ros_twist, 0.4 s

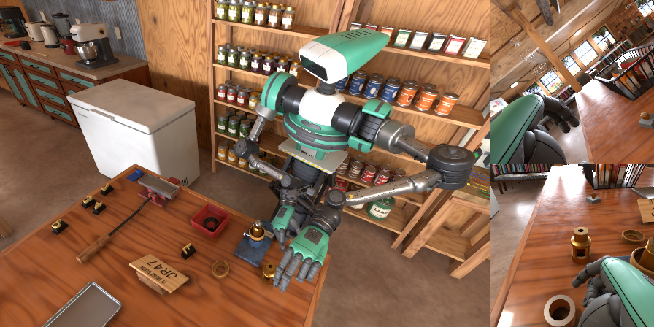R 430 178 40, 11 61 -79, 98 -18 0, 47, tips 15 4 124, 15 89 125, 6 44 74, -10 40 66, -21 39 59. L 656 251 242, 58 3 -81, -81 -4 -58, 46, tips 15 -16 124, 24 -77 125, 6 -77 125, -10 -40 66, -22 -39 59. Base. Camera 944 328 794, -62 -47 -62, -64 77 6

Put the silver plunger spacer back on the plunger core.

right_twist: {linear: {x: 0.004, y: 0.024, z: -0.030}, angular: {x: 0.00, y: 0.00, z: 0.00}}
right_gripper: {position: 0.047}
right_thumb: {thumb_x: 0.000, thumb_y: 0.000, thumb_z: 0.000}
right_index: {index_x: 0.000, index_y: 0.000, index_z: 0.000}
right_middle: {middle_x: 0.000, middle_y: 0.000, middle_z: 0.000}
right_ring: {ring_x: 0.000, ring_y: 0.000, ring_z: 0.000}
right_little: {little_x: 0.000, little_y: 0.000, little_z: 0.000}
left_twist: {linear: {x: 0.000, y: 0.000, z: 0.000}, angular: {x: 0.00, y: 0.00, z: 0.00}}
left_gripper: {position: 0.046}
left_thumb: {thumb_x: 0.000, thumb_y: 0.000, thumb_z: 0.000}
left_index: {index_x: 0.000, index_y: 0.000, index_z: 0.000}
left_middle: {middle_x: 0.000, middle_y: 0.000, middle_z: 0.000}
left_ring: {ring_x: 0.000, ring_y: 0.000, ring_z: 0.000}
left_little: {little_x: 0.000, little_y: 0.000, little_z: 0.000}
cmd_vel: {linear: {x: 0.000, y: 0.000}, angular: {z: 0.000}}
